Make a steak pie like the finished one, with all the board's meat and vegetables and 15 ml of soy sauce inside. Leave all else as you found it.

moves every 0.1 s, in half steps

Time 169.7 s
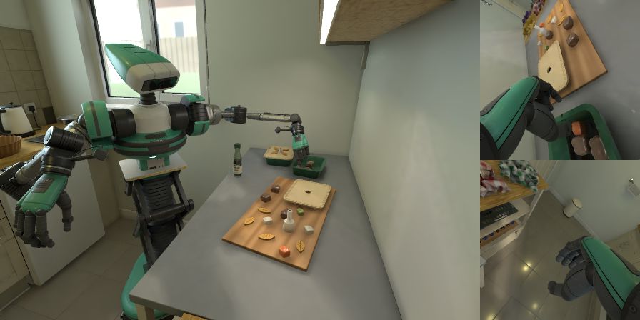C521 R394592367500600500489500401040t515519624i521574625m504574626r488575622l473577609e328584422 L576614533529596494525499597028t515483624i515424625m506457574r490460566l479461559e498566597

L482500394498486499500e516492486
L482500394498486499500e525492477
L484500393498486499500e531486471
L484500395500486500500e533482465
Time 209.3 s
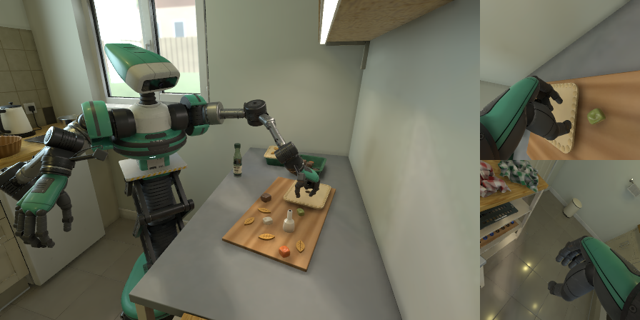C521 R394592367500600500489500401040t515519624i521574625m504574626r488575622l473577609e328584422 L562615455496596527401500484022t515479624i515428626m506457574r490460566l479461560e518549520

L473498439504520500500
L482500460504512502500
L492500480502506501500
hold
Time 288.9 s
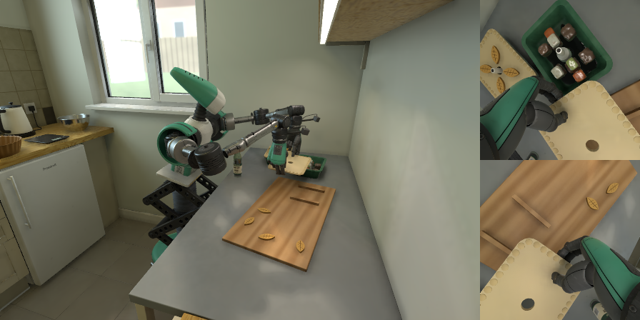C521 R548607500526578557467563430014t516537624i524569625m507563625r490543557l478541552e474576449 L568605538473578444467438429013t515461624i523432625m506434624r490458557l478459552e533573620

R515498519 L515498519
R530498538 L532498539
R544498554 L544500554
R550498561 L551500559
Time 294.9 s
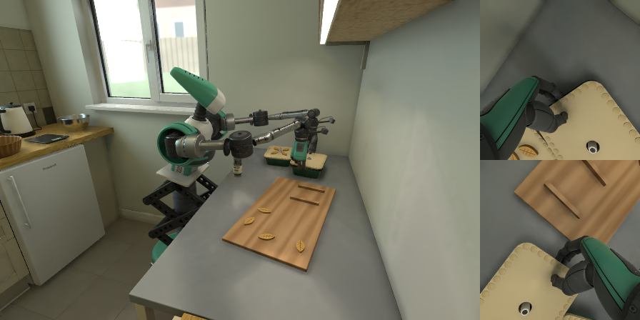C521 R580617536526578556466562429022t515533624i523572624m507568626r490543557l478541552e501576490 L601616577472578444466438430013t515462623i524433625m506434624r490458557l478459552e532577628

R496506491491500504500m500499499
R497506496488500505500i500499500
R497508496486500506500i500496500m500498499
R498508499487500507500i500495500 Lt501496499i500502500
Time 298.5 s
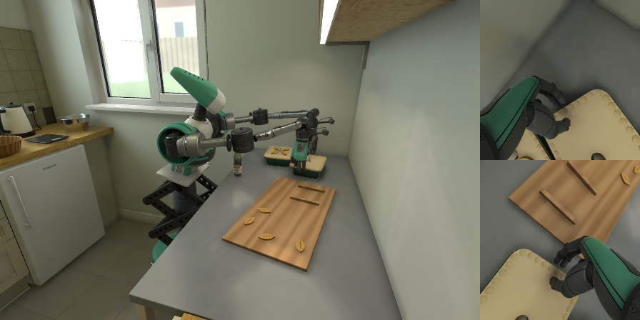C521 R579620534520588544462548421025t515528624i524567625m506568625r490540565l479539558e502574499 L604616582480588457462452421028t515475624i524432625m506432625r490460565l479461558e532575628

R495454493t500499500e495470497 L503454508
R492442489r500500501l500500501e495462497 L504450511
R493442487 L504458509
R494456490 L504470506
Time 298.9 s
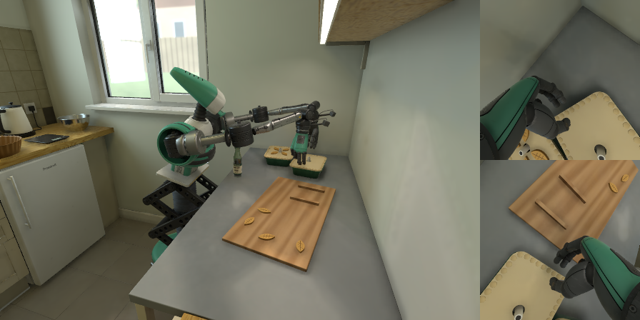C521 R578608532520588544462548421026t515527624i524567625m506568625r490540566l478539559e501567499 L604606584480588457462452421028t515474624i524432625m506432625r490460566l478461559e532571626

R496476494 L501484503
R499492497
hold
hold
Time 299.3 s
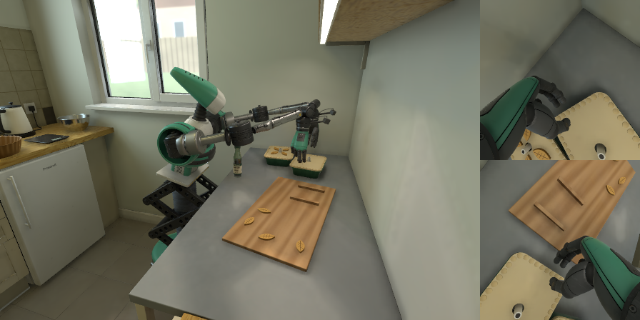C521 R578607531520588544462548421026t515527624i524567625m506568625r490540566l478539559e501566498 L604605584480588457462452421028t515474624i524432625m506432625r490460566l478461559e532570626

hold
hold
R499494502 L499492502
R497478501499500497500e498498508 L499478502e498498490
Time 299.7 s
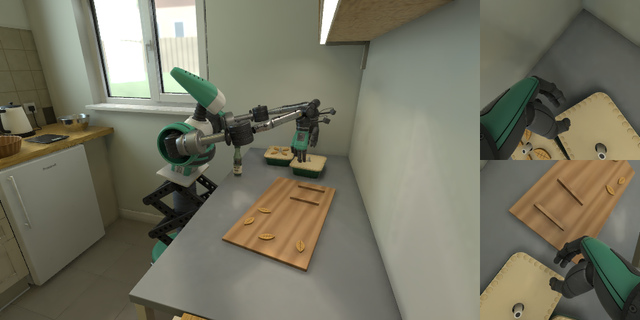C521 R578606532520588544462548421026t515527624i524567625m506568625r490540566l478539559e501566499 L604604584480588457462453421028t515474624i524432625m506432625r490460566l478461559e532570626

R497458501e494490517 L497458501501500498500e495490479
R496446500e491474531 L496446500e491476473
R495448502e489470539 L496448500e490470470
R499458502e489466535 L500458500e489468474
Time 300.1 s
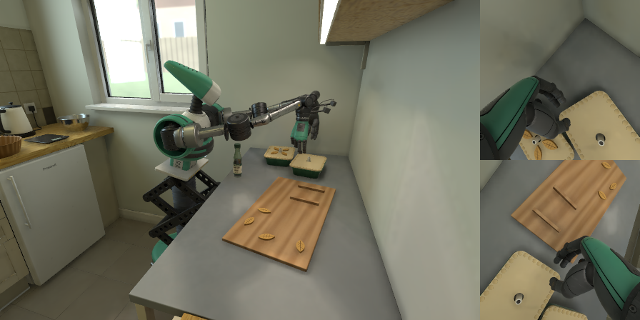C521 R577594532521587544463549421026t515526624i524567625m506568625r490540566l478539559e499561504 L604592584480588457462453421028t515475624i524432625m506432625r490460566l478461559e530565620

R502470501e489466530 L503470499500500500500e488470478
R503472499e488466532 L501474498e490470479
R502466501e486460540 L500468500e488466476
R500464500499500497500e484450550 L500468500e488464476
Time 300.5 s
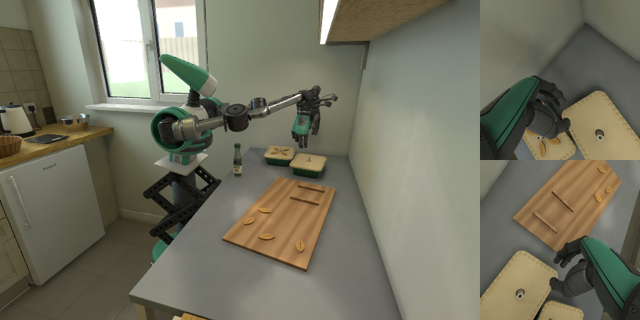C521 R578587532520587544463549421026t515526624i524567625m506568625r490540566l478539559e497553512 L604586584480588457462452421028t515475624i524432625m506432625r490460566l478461559e528558615

R497458501e479440554 L500468500e486458470
R492450503499500497500e478438538 L501470498e484452465
R492450503497500496500e484446519 L501476498e481448461
R496468500e489464508 L501488498502500501500e485456463
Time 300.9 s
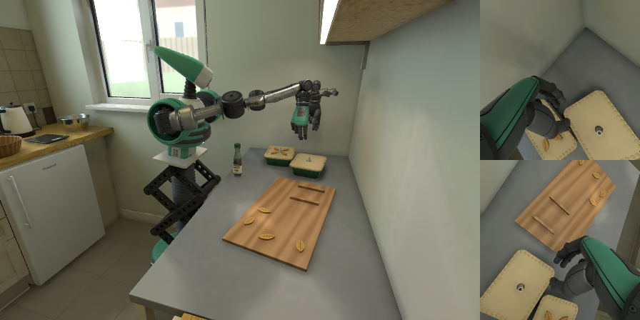C521 R576577532522588543464548420026t515526624i524567625m506568625r490540566l478539559e492540520 L604580584479588457462452421028t515475624i524432625m506432625r490460566l478461559e525547608

R498490499e496488503 Le491478478
L503504499
hold
L502496501
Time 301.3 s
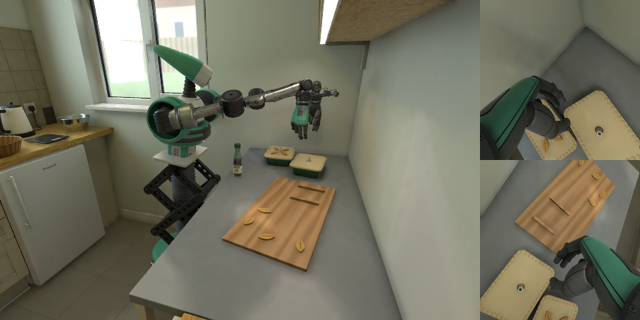C521 R577578532522588543464548420026t515526624i524567625m506568625r490540566l478539559e492539521 L605581584479588458462453421028t515475624i524432625m506432625r490460566l478461559e524545605

hold
Lt500502501i500498501
Lt500509502i499489502m499507496
Lt500522502i497477502m499521478
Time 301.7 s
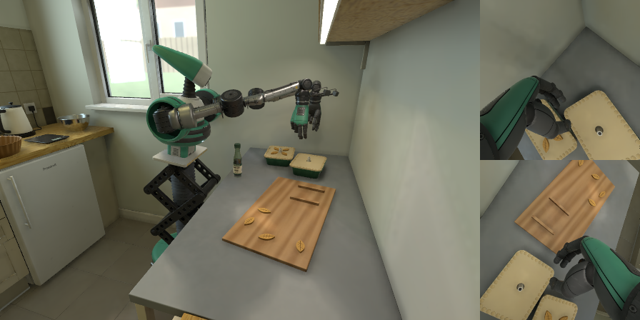C521 R576577532522588543464548420026t515526624i524567625m506568625r490540566l478539559e492539521 L604581584479588458462453421034t515480625i523425627m506436622r490460566l478461559e524544605

Lt501530499i495472499m499523462
Lt501529497i495474496m500515461
Li494484496m501503474
Lm501502489
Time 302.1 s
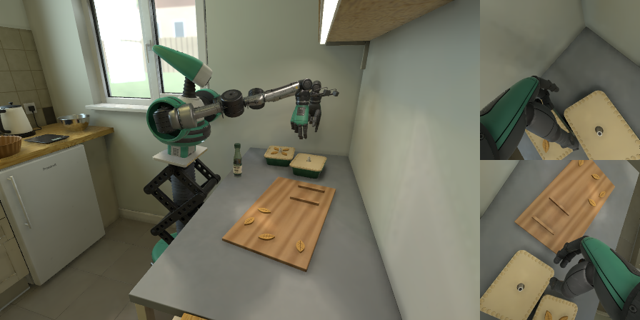C521 R576577532522588543464548420026t515526624i524567625m506568625r490540566l478539559e492539521 L604581584479588458462453421071t515511623i517395624m506455579r490460566l478461559e524544605

Lm501501494
Lm500501496
B500499497
B500495489
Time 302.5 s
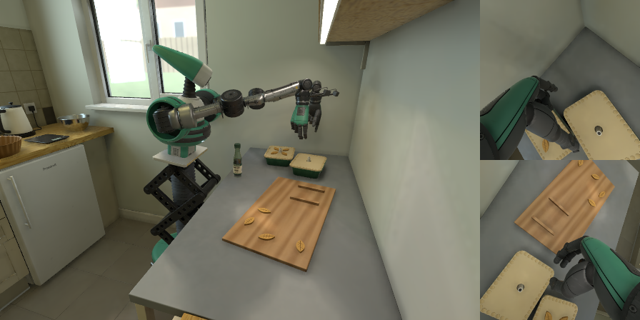C521 R576577531523588543463548420026t515526624i524567625m506568625r490540566l478539559e492539520 L605581583479588458461453421072t515512623i515394624m506456575r490460566l478461559e524544605

B500489477
B500482465
B500477454
B500472445
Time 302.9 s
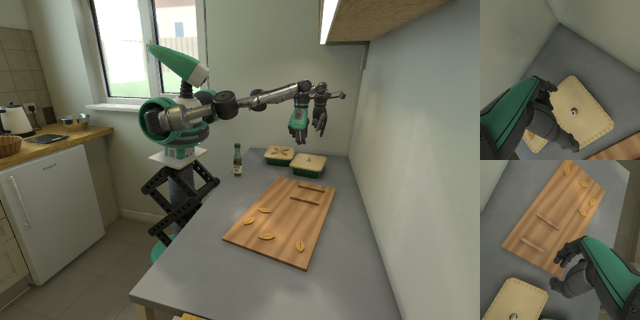C521 R569577505527588540454548425026t515526624i524567625m506568625r490540566l478539559e485539507 L603581554474588460452453426072t515512623i515394624m506456575r490460566l478461559e525544588

B500469437
B499466431
B499464426
B499463424
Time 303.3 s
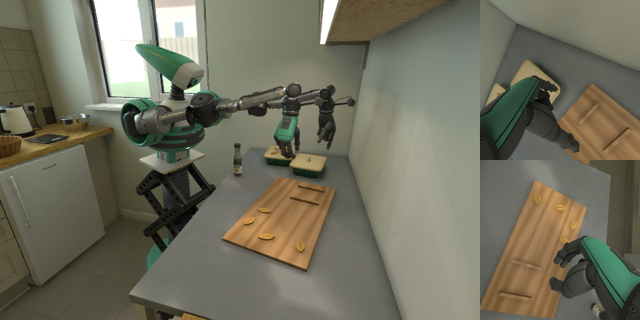C521 R547577462535588533439548437026t515526624i524567625m506568625r490540566l478539559e467539483 L591581502466588467438453438072t515512623i515394624m506456575r490460566l478461559e522544553

B499463424
B499463425
B499465428
B499468434
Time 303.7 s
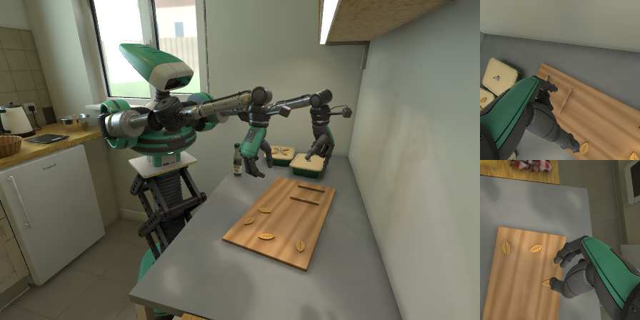C521 R515577422542587525427548452026t515526624i524567625m506568625r490540566l478539559e441539460 L567581451460588476425453453072t515512623i515394624m506456575r490460566l478461559e511544517

B499471442
B500475450
B500481460
B500487472
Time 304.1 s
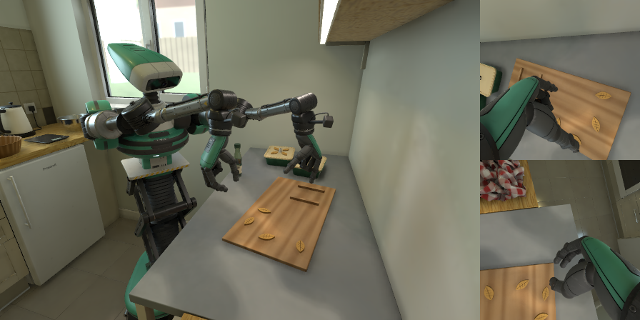C521 R490577402545587519421549463026t515526624i524567625m506568625r490540566l478539559e421539449 L546580423457588482419453464072t515512623i515394624m506456575r490460566l478461559e499544494

B500492484
hold
hold
hold
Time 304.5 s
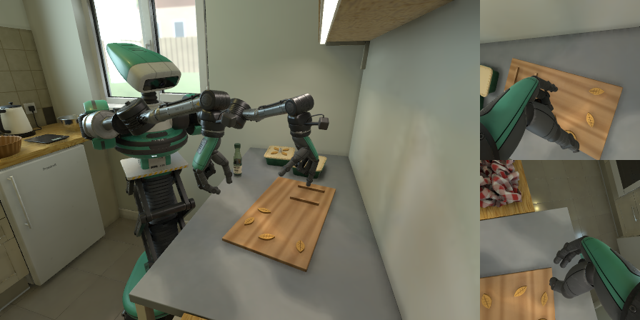C521 R488577400545588517420548464026t515526624i524567625m506568625r490540566l478539559e417539447 L543581421456588482419453465072t515512623i515394624m506456575r490460566l478461559e496544490

hold
hold
R486498493499496502500t500497500i500503500m500502500e470520453 L496502498501506498500t500498501i500502501
R471500490496494504500t500493500i500507500m500506500 L496506500499512497500t500493502i500507502
